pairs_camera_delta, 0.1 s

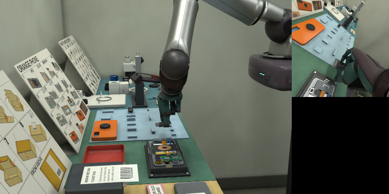R 57 87 1058, 2 97 26, -7 -26 96, 16, tips 17 25 106, 17 68 108, 6 44 69, -10 41 61, -21 40 55. Base. Camera 406, -2 -97 -25

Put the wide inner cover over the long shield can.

position x=+7 y=+20 z=-74 rotation rx=-0.1 ry=+0.1 rz=-0.2 grip=-2 thumb thumb_x=+0 thumb_y=+0 thumb_z=+0 index index_x=+0 index_y=-3 index_z=-1 middle middle_x=+0 middle_y=+0 middle_z=+0 ring ring_x=+0 ring_y=+0 ring_z=+0 little little_x=+0 little_y=+0 little_z=+0 | base forward=+0 left=+0 turn_left=+0.0
